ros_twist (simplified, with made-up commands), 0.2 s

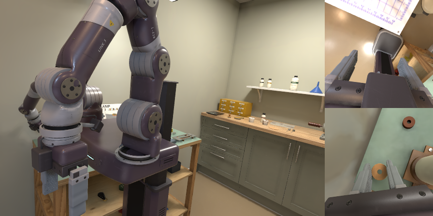R 102 -750 908, -45 -25 -86, -48 88 -1, 35. L 274 231 1103, -1 0 -100, 20 -98 -1, 94. Base. Camera 376 591 1363, -69 -70 -18, -72 69 10

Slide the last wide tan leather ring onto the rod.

right_twist: {linear: {x: 0.146, y: 0.150, z: 0.059}, angular: {x: 0.05, y: -0.09, z: -0.16}}
right_gripper: {position: 0.025}
left_twist: {linear: {x: 0.002, y: 0.000, z: 0.000}, angular: {x: 0.00, y: 0.00, z: 0.00}}
left_gripper: {position: 0.094}
cmd_vel: {linear: {x: 0.000, y: 0.000}, angular: {z: 0.00}}
